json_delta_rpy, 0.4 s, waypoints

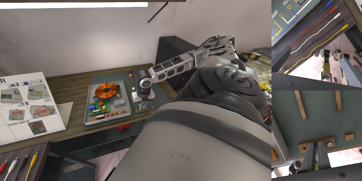R 249 -329 840, 0 0 -100, -60 -80 0, 8. L 403 295 1081, 0 0 -100, 0 -100 0, 110. Base. Head -52 45. Camera 90 -64 1286, 44 -56 -71, -79 -62 0

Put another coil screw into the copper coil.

{"right": {"position": {"x": 4.0, "y": 2.3, "z": 42.1}, "rotation": {"roll": 0.0, "pitch": 0.0, "yaw": 1.0}, "grip": 0.05}}
